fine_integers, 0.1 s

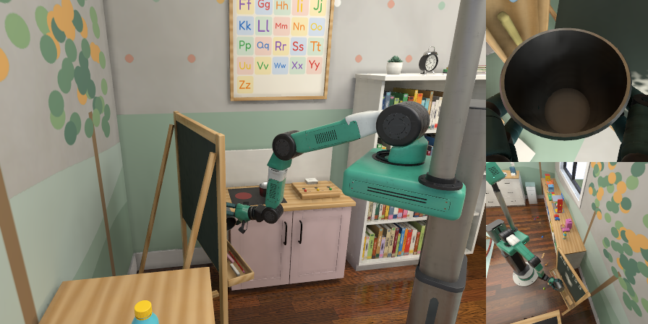R 736 -4 669, 96 14 -25, 9 69 72, 77, tips 18 -47 146, 18 46 147, -18 47 147, -18 -47 147. Camera -89 984 1321, 56 -77 -30, -81 -58 0
73588,-432,66915,6358,17733,6817,7697,1847,-4688,14635,1842,4609,14681,-1842,4678,14673,-1842,-4679,14661

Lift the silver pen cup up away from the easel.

72806,-1867,69488,9092,19003,7085,6217,1842,-2928,14483,1842,1652,14264,-1842,1717,14260,-1842,-1722,14259
